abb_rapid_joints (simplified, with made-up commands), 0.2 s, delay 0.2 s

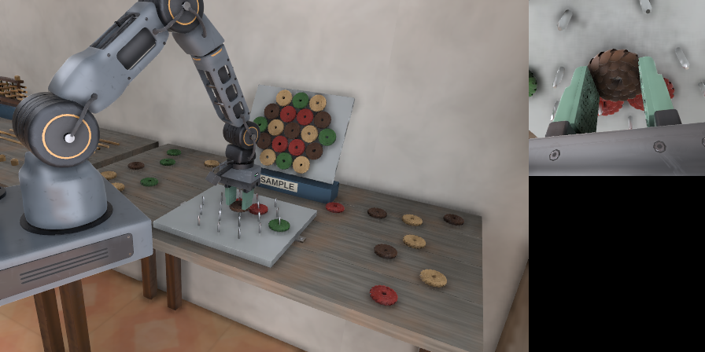R joints -3 41 111 0 28 -20, 481 24 63, 0 0 -100, -39 92 0, 38. Torso joints 556. Base. Camera -100 -742 524, 61 70 -37, 77 -64 6
MoveAbsJ [-3.2,41.1,111.1,0.0,27.6,-19.9], v10, fine, tool0;
g_MoveTo 38.3;
Set_torso [556.1];
Set_base [0.0,0.0,0.0];

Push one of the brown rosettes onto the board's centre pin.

MoveAbsJ [-3.2,46.0,109.6,0.1,24.3,-19.9], v100, fine, tool0;
